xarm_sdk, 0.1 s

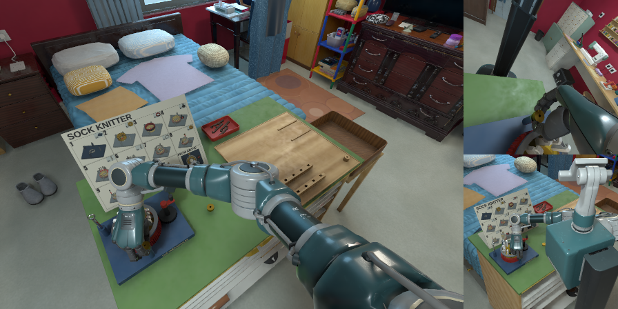R 446 116 99, 0 0 -100, -93 37 0, 18, tips 15 30 124, 24 62 126, 7 64 125, -10 41 62, -21 40 55. Base. Head -20 47. Camera 129 -27 745, 64 -23 -73, -34 -94 0
arm.set_servo_cartesian([446.1, 116.0, 99.3, -179.8, 0.0, -111.7])
arm.set_gripper_position(160)
arm.move_thumb(15.3, 29.6, 124.5)
arm.move_index(24.1, 61.8, 126.1)
arm.move_middle(6.8, 63.7, 125.1)
arm.move_ring(-9.8, 40.6, 62.1)
arm.move_little(-20.8, 39.8, 55.4)
base.move(0.0, 0.0, 0.0)
head.move(-20.0, 47.1)

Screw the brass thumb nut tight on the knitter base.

arm.set_servo_cartesian([446.2, 115.3, 100.2, -180.0, 0.5, -139.2])
arm.set_gripper_position(30)
arm.move_thumb(17.1, 46.8, 119.4)
arm.move_index(21.9, 51.2, 122.9)
arm.move_middle(6.3, 55.9, 122.3)
arm.move_ring(-9.8, 40.6, 59.1)
arm.move_little(-20.0, 39.8, 54.0)
base.move(0.1, 0.0, 0.0)
